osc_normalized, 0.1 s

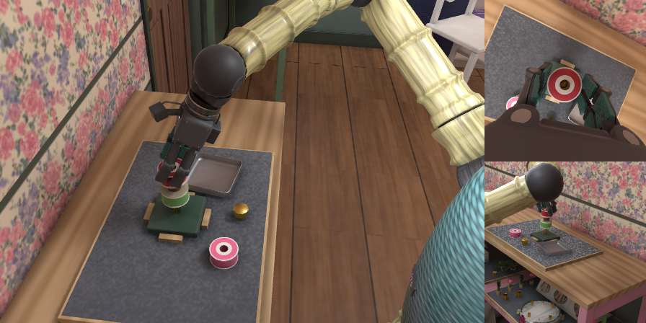R 700 -1 171, 39 15 -91, 34 -94 -1, 56. Camera 380 549 730, 23 -72 -66, -95 -32 2

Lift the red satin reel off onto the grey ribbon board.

[-0.033, 0.121, -0.033, -0.001, 0.001, 0.028, 0.08]
